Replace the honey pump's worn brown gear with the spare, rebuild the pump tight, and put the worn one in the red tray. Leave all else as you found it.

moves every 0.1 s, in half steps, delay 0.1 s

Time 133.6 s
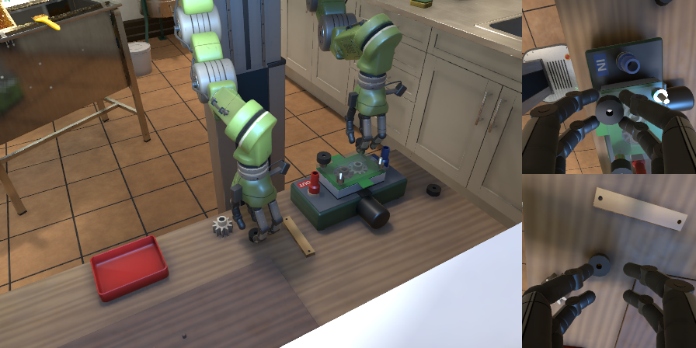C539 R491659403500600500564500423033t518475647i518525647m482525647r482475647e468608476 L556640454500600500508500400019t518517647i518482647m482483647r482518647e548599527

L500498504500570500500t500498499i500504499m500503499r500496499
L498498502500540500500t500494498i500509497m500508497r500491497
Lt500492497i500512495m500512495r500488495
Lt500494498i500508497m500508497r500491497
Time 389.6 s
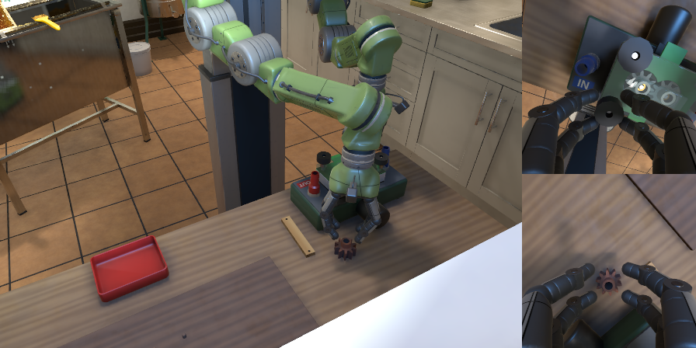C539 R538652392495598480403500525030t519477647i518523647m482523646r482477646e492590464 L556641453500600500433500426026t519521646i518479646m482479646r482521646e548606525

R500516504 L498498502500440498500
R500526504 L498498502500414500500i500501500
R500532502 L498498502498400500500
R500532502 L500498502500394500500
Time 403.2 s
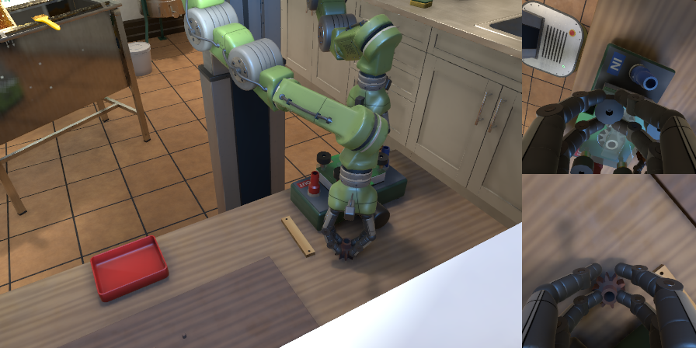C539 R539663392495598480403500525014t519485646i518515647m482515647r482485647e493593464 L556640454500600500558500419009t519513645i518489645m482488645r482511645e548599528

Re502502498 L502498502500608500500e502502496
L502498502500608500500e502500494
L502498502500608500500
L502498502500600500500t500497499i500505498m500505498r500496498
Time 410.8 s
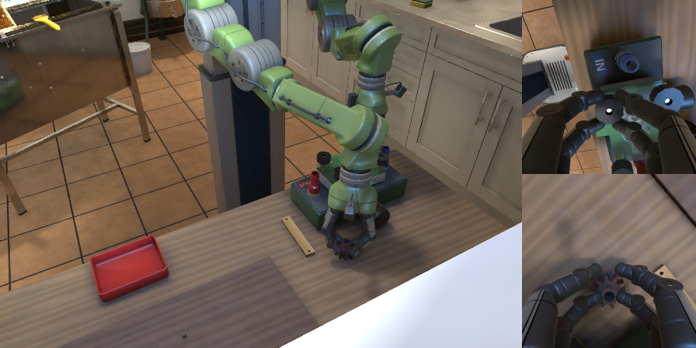C539 R539663392495598480403501525014t519485646i518515647m482515647r482485647e493593464 L556640454500600500505500400010t519513646i518487646m482488646r482511646e548599527

L502500502500604500500r500495498
L502500502500588500500t500499499i500501499m500500499r500499499
Rr500515494 L502498502500564498500t499505500i500495500m500494500r500506500
L502498502500534500500t499508501i500492501m500490501r500509501
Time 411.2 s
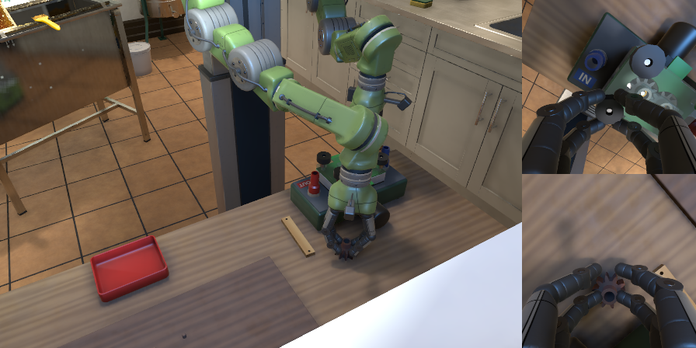C539 R539663392495598480403501525014t519485646i518515647m482515647r482485647e493593464 L556641454500600500440500420010t519513646i518487646m482489645r482512646e548602527

Lt499508500i500491501m500490501r500510501
Rm500484494 Lt500506500m500492501r500509501
Lt500502500i500497500m500497500
L498500502498494498500r500501500
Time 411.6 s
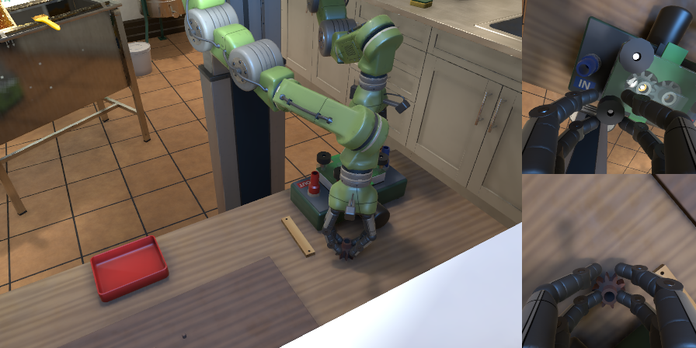C539 R539663392495598480403500525014t519485646i518515647m482515647r482485647e493593464 L557640454500600501432500426027t518522646i518479647m482479646r482522647e548602526

L496500502500472498500t500499500m500501500r500498500
L496498502500446500500
L498498502500418500500
Rm500485494 L500500504500400500500
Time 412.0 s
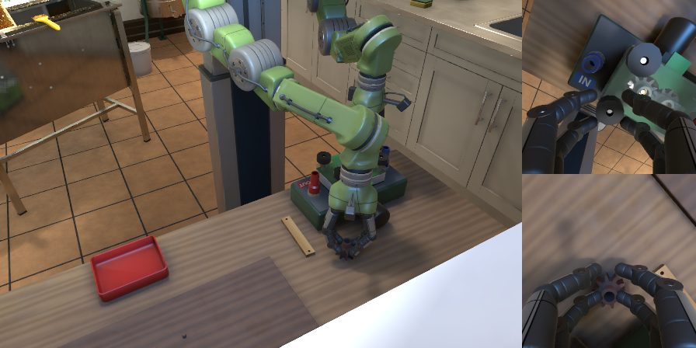C539 R539663392495598480403500525014t519485646i518515647m482515647r482485647e493593464 L556640454500600500456500410027t518521646i518479646m482479646r482521647e548600527

L500498502498392500500
L500498502498390500500
L498498502500390500500
L498500502500390500500
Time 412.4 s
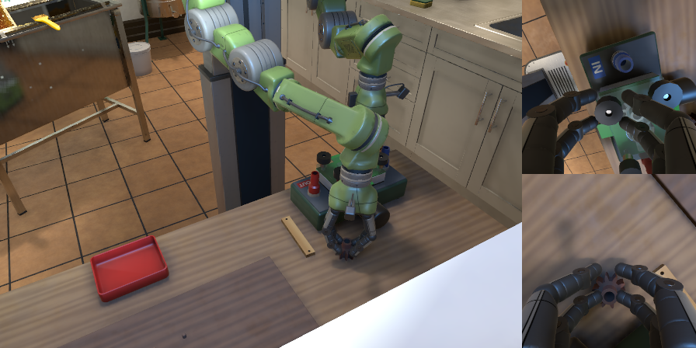C539 R539663392495598480403500525014t519485646i518515647m482515647r482485647e493593464 L557640454500600500535500406027t518521646i518479646m482479646r482521647e548595529

L498500502500392500500
L500498502500392500500e500492498
L500498502500392500500e500500498
L498498502500390500500e500500498
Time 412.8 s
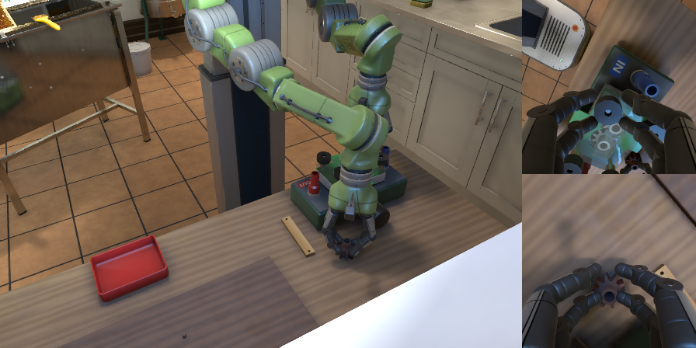C539 R539663392495598479403501525014t519485646i518515647m482515647r482485647e493594464 L557641454500600500592500461027t518521646i518479646m482479646r482521647e548593529

L498498502500390500500e500502498
L498500502500390500500e500500498
L500500502500390500500e500500498
L500498502500390500500e500502498
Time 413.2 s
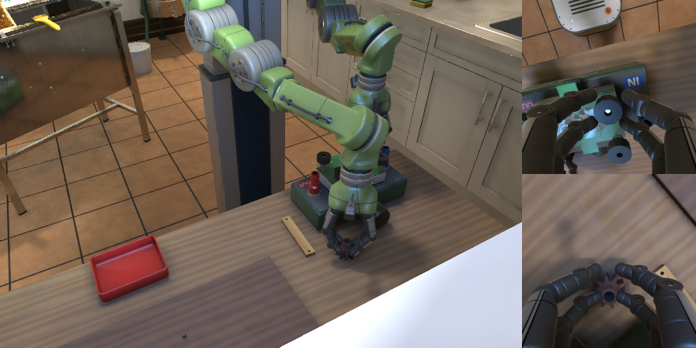C539 R539663392495598480403500525014t519485646i518515647m482515647r482485647e493594464 L556640454500600500591500541027t518521646i518479646m482479646r482521647e548593529

L498498502500390500500e500500498
L498498502500390500500e500498498
L500500502500392500500e500500498
L500500502500390500500e500502498
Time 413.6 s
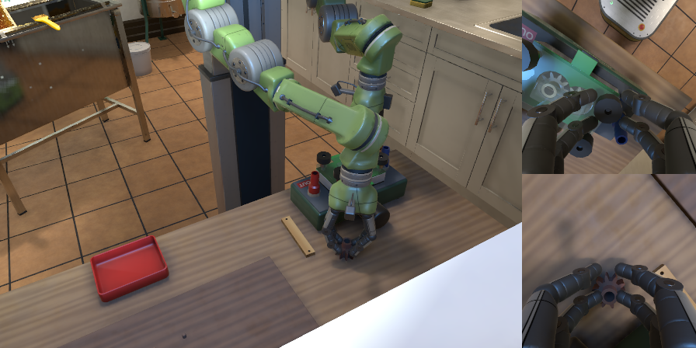C539 R539663392495598480403500525014t519485646i518515647m482515647r482485647e493594464 L556641454500600501532500595027t518521646i518479646m482479646r482521647e548593529

L498498502500390500500e500500498
Rr500515493 L498498502500390498500e500500498
L500498502500390498500e500502498
L500498502498390500500e500502498
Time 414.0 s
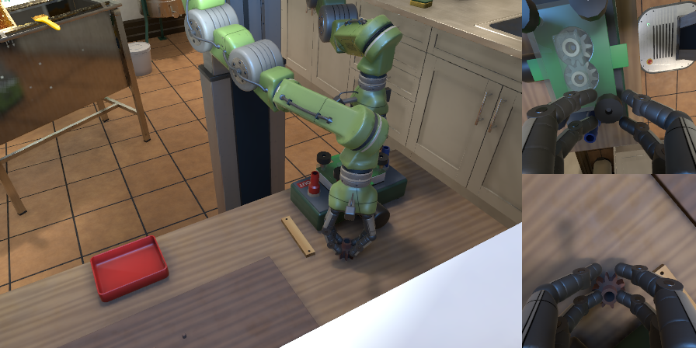C539 R539663392495598480403500525014t519485646i518515647m482515647r482485646e493594464 L557640454501600501452500588027t518521646i518479646m482479646r482521647e548593529

Rr500515494 L498498502498392500500e500500498
L498500502500392500500t500498500i500502500m500502500r500497500e500498498
L498500502500390500500t500496500i500504500m500504500r500495500e500500498
L500498502500392500500t500496500i500504500m500504500r500495500
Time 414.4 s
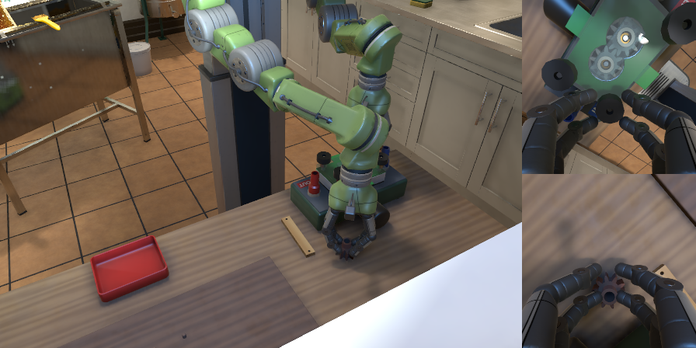C539 R539663392495598480403500525014t519485646i518515647m482515647r482485646e493594464 L557641454500600500403500526025t518520646i518479646m482480646r482520647e548593529

Re502498498 L500498502500408500500t500496500i500504500m500504500r500495500e500500498
L498498502500430500500t500496500i500504500m500504500r500496500
L498498502498460500500t500501500i500504500m500504500
Lt500498499i500503499m500503499r500496498
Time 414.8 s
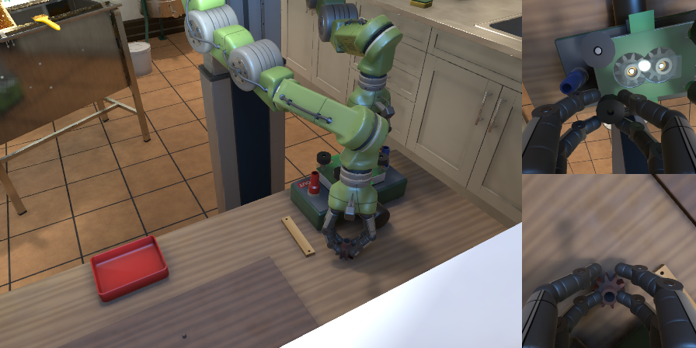C539 R539663392495598480403500525014t519485646i518515647m482515647r482485646e493593464 L556640454500600500406500465016t518516647i518484646m482485646r482514647e548592529

Lt500494498i500507497m500507497r500492497
Rr500516495 Lt500490496i500511495m500511495r500487494
L500498500500504498500t500492497m500509496
L500498500500526498500t500492497i500512496m500508497r500487495
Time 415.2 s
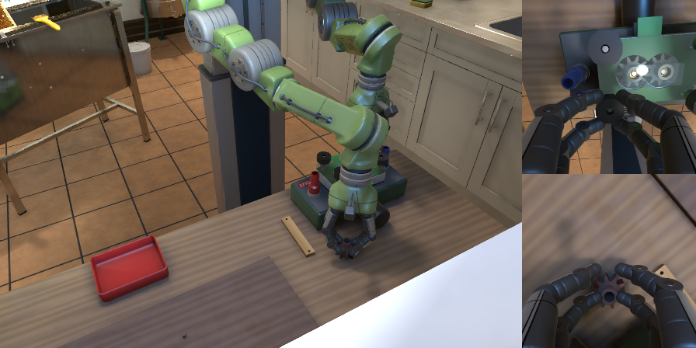C539 R539663392495598480403500525014t519485646i518515647m482515647r482485647e493593464 L556641454500600500407500463011t519514646i518486645m482490644r482512646e548592529

L502498500500552500500
L502496500500576500500
L500498500500594500500m500506498
L500498500500602500500
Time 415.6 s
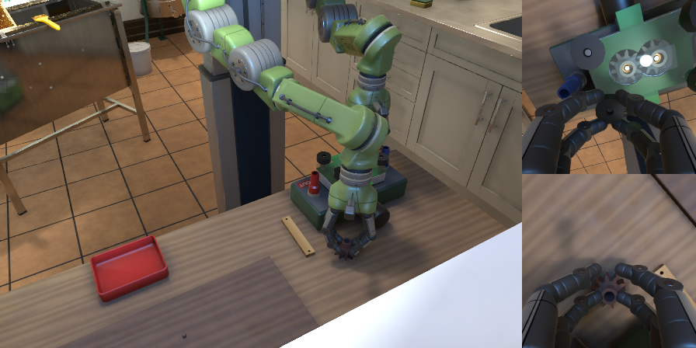C539 R539663392495598480403500525014t519485646i518515647m482515647r482485647e493593464 L556641454500600500400500505011t519513645i518487646m482491644r482511646e548594529

L500498500500602500500
Rr500516493 L500498502500602500500
L498498502500602500500
L498498502500602500500r500491496
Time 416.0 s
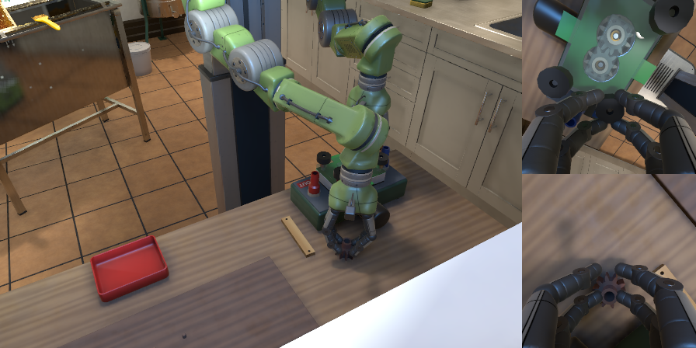C539 R539663392495598480403500525014t519485646i518515647m482515647r482485647e493593464 L557641454500600500431500572011t519513646i518486646m482491644r482509645e548597528

L498498502500602500500
Rr500515493 L498498502500600500500
L498498502500600500500e500500496
L498498504502602500500
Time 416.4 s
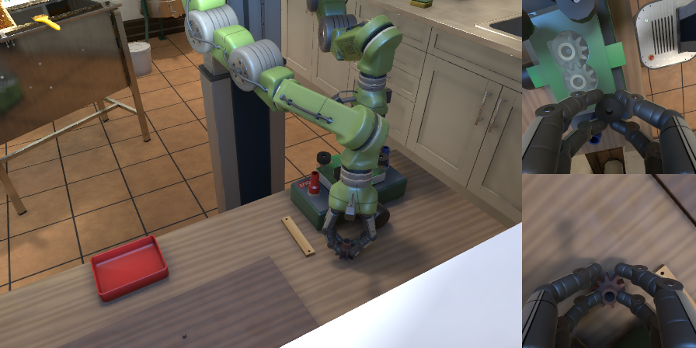C539 R539663392495598480403500525014t519485646i518515647m482515647r482485647e493593464 L557641453500600500499500600011t519513645i518486646m482491644r482509645e548599528

L498498504502602498500e500498494
Rr500515494 L498498504500600498500e500500496
Rm500485493 L500498504500600500500e500500498
L500498504500602500500e502500496
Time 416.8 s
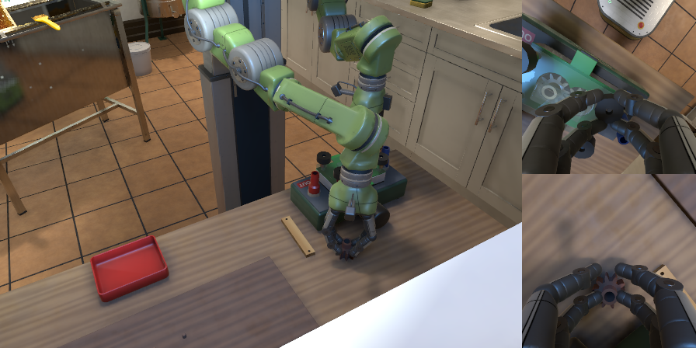C539 R539663392495598480403500525014t519485646i518515647m482515647r482485646e493593464 L556641453500600500568500573011t519513645i518486646m482491644r482509645e548599527

L500498506500598500500e500498496
L500498506500584500500
Re502500496 L500498506500566498500t499494498i501514494m501507497r501493497e500496498
L500498506500536498500
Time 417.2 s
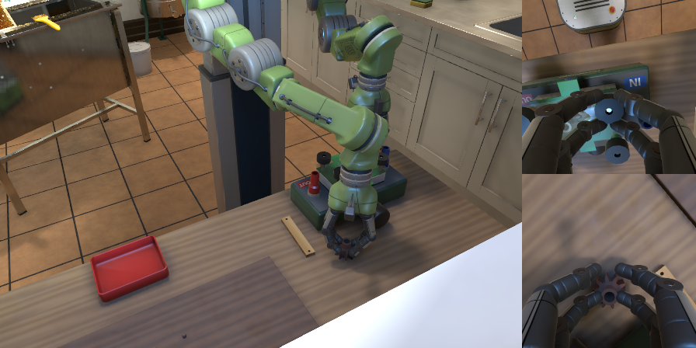C539 R539663392495598480403500525014t519485646i518515647m482515646r482485646e493593464 L556641453500600500599500515011t519513645i518486646m482491644r482509645e548599528

Rm500484494 L502498506500512500500
hold
hold
L502498506500520498500i501513495m501507497
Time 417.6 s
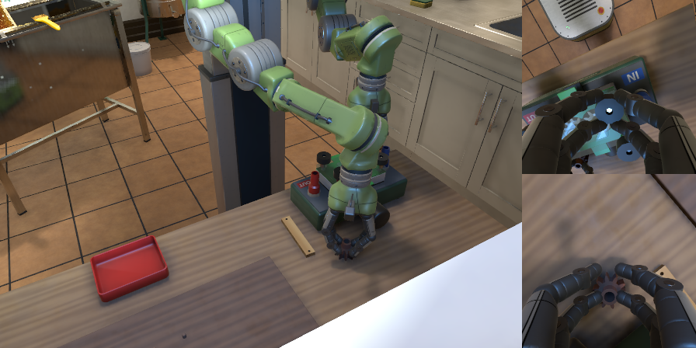C539 R539663392495598480403501525014t519485646i518515647m482515646r482485646e493593465 L556641453499600500600501504011t519513646i518486646m482491644r482509645e548599528

L502498506500542498500
Rm500484494e502500496 L502498506500560498500e500498496
L502498506500570500500
L502498506500566500500
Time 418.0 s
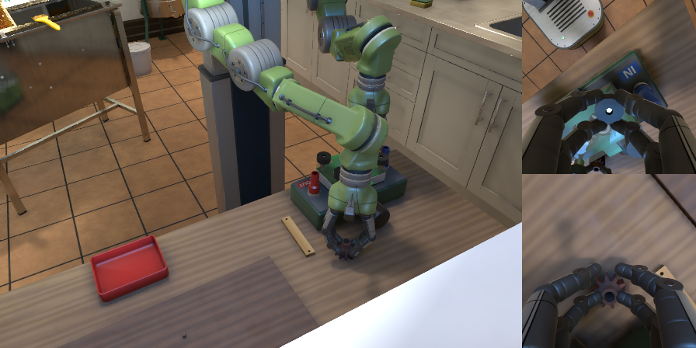C539 R539663392495598480403501525014t519485646i518515647m482515646r482485646e493593465 L556641453500600500595500470011t519513646i518486646m482491644r482509645e548600528

L502498506500552498500i501514494m501506497r501492497
L504498504500530498500i500512495r500490495
Rm500484495r500515495 L504498504
hold
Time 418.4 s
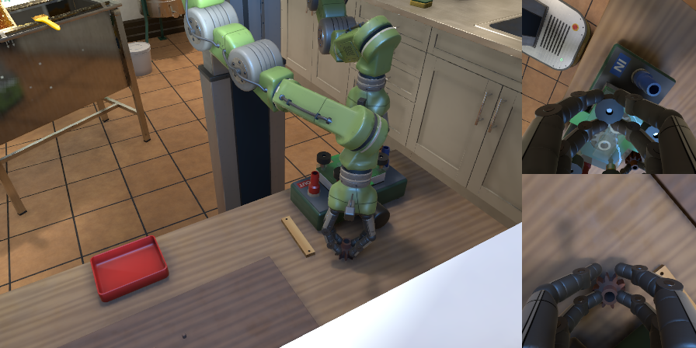C539 R539663392495598480403501525014t519485646i518515647m482515646r482485646e493593465 L556641453500600500581500442010t519512646i518486646m482492644r482510645e548601527

hold
Rm500484494 L502498504500502500500
L502498504500520500500
L502498504500540500500
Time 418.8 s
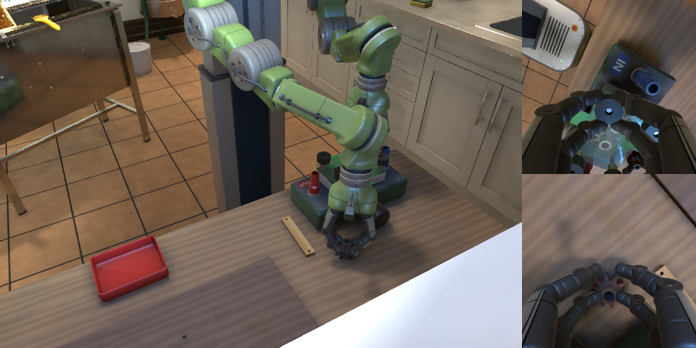C539 R539663392495598480403501525014t519485646i518515647m482515647r482484647e493593464 L556641453500600500580500440010t519512646i518486646m482492644r482509645e548601527

Rr500516494 L502498504500560500500
L504498504500572500500
Rm500485493 L504498504500566500500t499494497i500513495m500507497r500490496
L504496504500552498500
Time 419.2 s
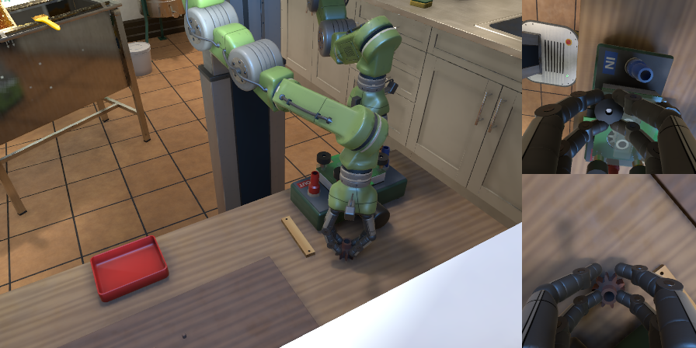C539 R539663392495598480403501525014t519485646i518515647m482515647r482484647e493593464 L556641453500600500546500411008t520510645i518486646m482493644r482509645e548603526

Rr500516493 L504496506500530498500
L504496504
hold
hold
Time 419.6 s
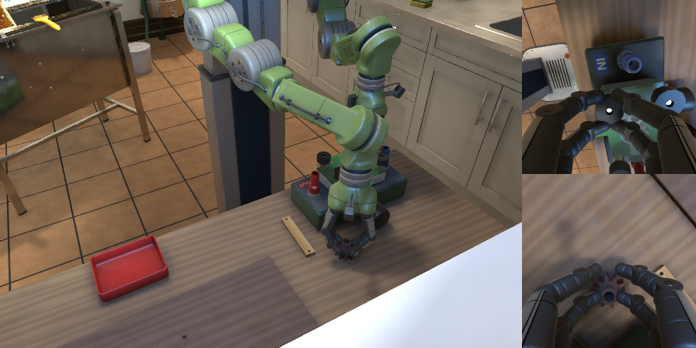C539 R539663392495598480403501525014t519485646i518515647m482515647r482485647e493593464 L556641453500600500529500404006t521509644i518487646m482495643r482509645e548603526

L504496504500520500500t498497499i500511496m500503499r500491497
Re502500498 L504496504500540500500e502492500
L504496504500548498500
L504496504498546498500t497499500i500509498m500500499r500493498
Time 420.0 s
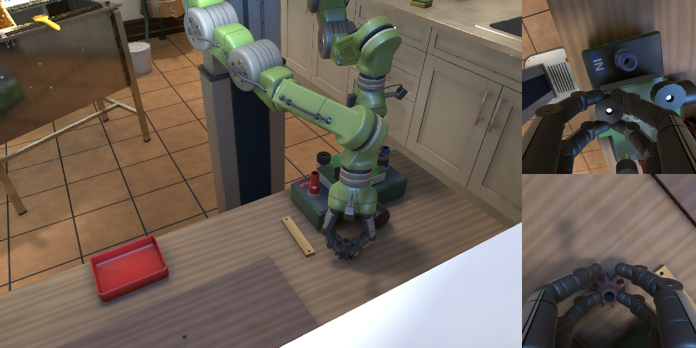C539 R539663392495598480403501525014t519485646i518515647m482515647r482485647e493593464 L556641453500600501511501401005t521508644i518487646m482496643r482509645e548603526

L504496504498530498500t497502501i500506499m500497501r500495499
Lt497503501i500505499m500495502r500496499e502484500
Lt497504501i500504499m500494502r500497499
L506496504500502500500i500503499m500493502r500498499
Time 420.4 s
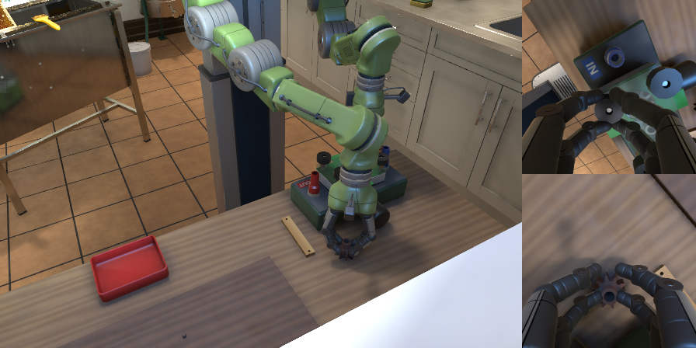C539 R539663392495598480403501525014t519485646i518515647m482515647r482485647e493594464 L556641454500600500495500400005t522507644i518486647m482497643r482510646e548603527

Lt497505501m500492502
Lt497505502i500502500r500499500
Lt498505502m500491503
Lt498508502i500499499m500488503r500502500
Lt498513502i500493499m500483503r500509500
Lt497517502i500490500m500479503r500513500
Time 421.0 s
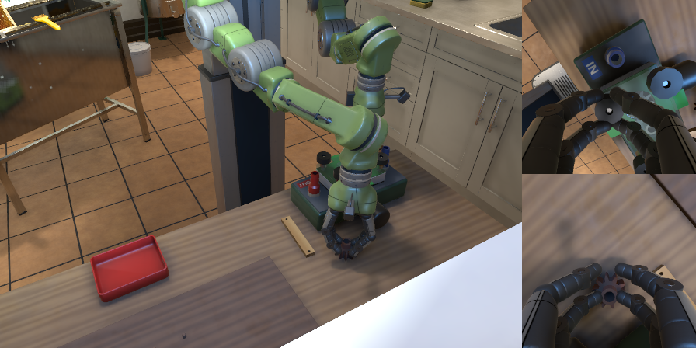C539 R539663392495598480403501525014t519485646i518515647m482515647r482485647e493594464 L556641454500600500495500400007t522508644i518485646m482497643r482512646e548603527

Lt497518502i500490500m500477504r500512500
L506496504t497513501m500476504
Lt499504500i500497500
Lt500500501m500497500
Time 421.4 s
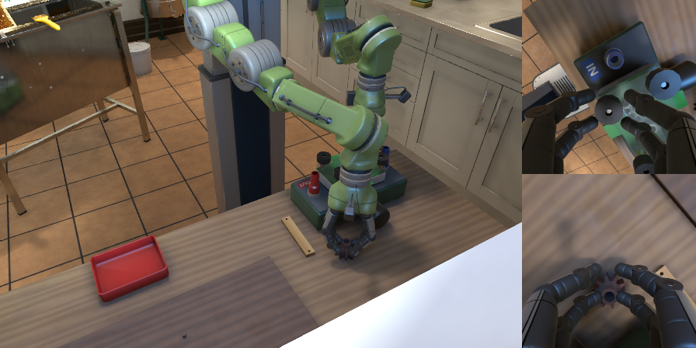C539 R539663392495598480403500525014t519485646i518515647m482515647r482485647e493594464 L557641454500600500494500400035t518526646i518475646m482474646r482524646e548602527

Lm500502500
Lm500504500
Lt500499500
hold
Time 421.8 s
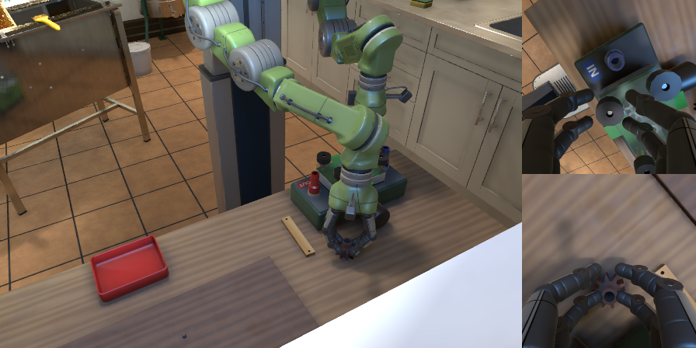C539 R539663392495598480403500525014t519485646i518515647m482515647r482485647e493594464 L557641454500600500494500400035t519526647i518475646m482474647r482525646e548602527

hold
R500486502 L498488502
R500470502 L502476504500498500500t500503500i500497500m500497500r500503500
R498450502 L515464513500492500500t500508500i500492500m500492500r500509500
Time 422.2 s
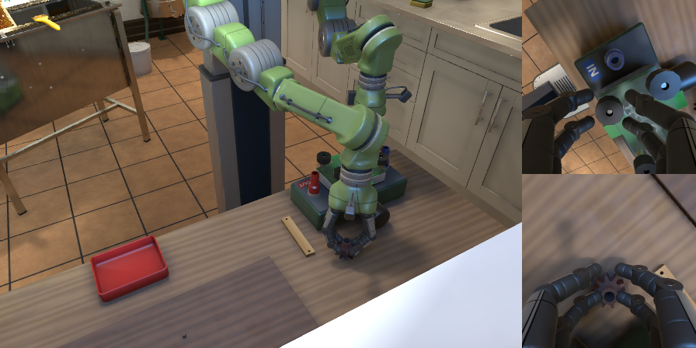C539 R539661392495598480403500525014t519485646i518515647m482515647r482485647e493593465 L557639454500600500494500400034t519525647i518475646m482475647r482525646e548601527

R498436502 L532460524500484500500t500512500i500488500m500487500r500513500
R498430504 L551472538500476500500t500510500i500490500
R500430504 L565486545500470500500
R500428502 L570494549500466500500
